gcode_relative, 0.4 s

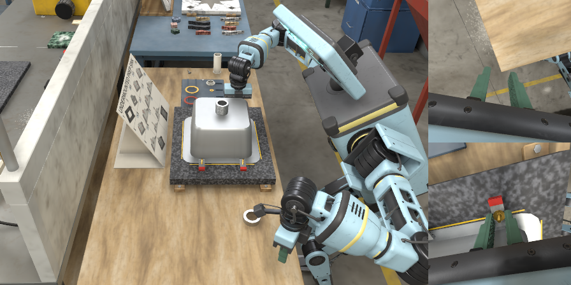R 429 -308 78, 0 5 -100, -100 0 0, 18. L 371 486 190, 0 0 -100, -53 -85 0, 31. Base. Camera 608 1119 1076, -5 -77 -63, -100 4 3

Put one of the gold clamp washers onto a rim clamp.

T1 G91 G1 X-0.1 Y0.0 Z-3.4 A0.0 B0.0 C0.0 S0.0
